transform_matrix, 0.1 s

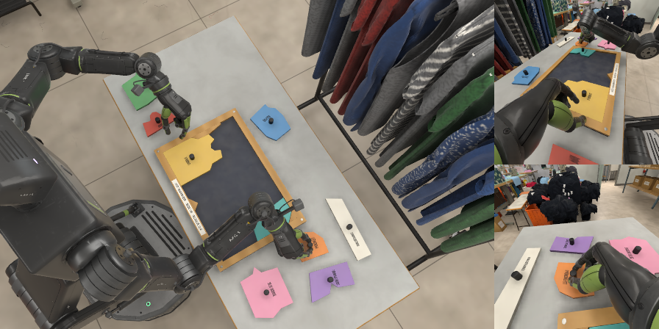R 470 -465 28, 51 -36 -78, -57 -82 0, 4, tips 15 32 124, 16 59 125, 6 44 69, -10 40 60, -21 40 55. L 396 64 77, -48 -28 -83, -48 88 -2, 17, tips 15 -24 125, 15 -69 126, 7 -44 74, -10 -40 66, -22 -39 59. Base. Camera 212 -477 1336, 21 24 -95, 74 -67 0
right matrix: 0.643 -0.570 0.512 0.470 -0.444 -0.822 -0.358 -0.465 0.624 0.003 -0.781 0.028; gripper: 0.004; thumb: 0.015 0.032 0.124; index: 0.016 0.059 0.125; middle: 0.006 0.044 0.069; ring: -0.010 0.040 0.060; little: -0.021 0.040 0.055
left matrix: -0.735 -0.480 -0.479 0.396 -0.387 0.877 -0.284 0.064 0.556 -0.024 -0.831 0.077; gripper: 0.017; thumb: 0.015 -0.024 0.125; index: 0.015 -0.069 0.126; middle: 0.007 -0.044 0.074; ring: -0.010 -0.040 0.066; little: -0.022 -0.039 0.059
base: 0.000 0.000 0.000

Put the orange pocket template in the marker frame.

right matrix: 0.643 -0.570 0.512 0.470 -0.444 -0.822 -0.357 -0.465 0.624 0.002 -0.782 0.028; gripper: 0.000; thumb: 0.016 0.039 0.123; index: 0.017 0.053 0.124; middle: 0.006 0.044 0.066; ring: -0.011 0.041 0.058; little: -0.021 0.041 0.053
left matrix: -0.735 -0.480 -0.479 0.396 -0.387 0.877 -0.284 0.064 0.556 -0.023 -0.831 0.077; middle: 0.007 -0.044 0.073; little: -0.021 -0.039 0.059
